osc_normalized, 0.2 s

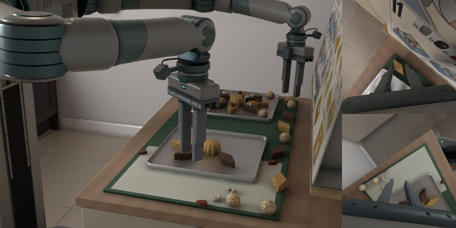R 579 -231 100, 0 0 -100, -76 65 0, 38. L 751 469 51, 0 0 -100, 74 -67 0, 44. Base. Camera 815 -1119 518, -29 90 -34, 95 31 0

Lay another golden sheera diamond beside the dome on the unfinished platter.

[0.076, -0.211, -0.017, 0.008, 0.005, 0.123, 0.40, 0.000, -0.001, -0.007, 0.000, 0.000, 0.000, 0.31, 0.000, 0.000, 0.000]
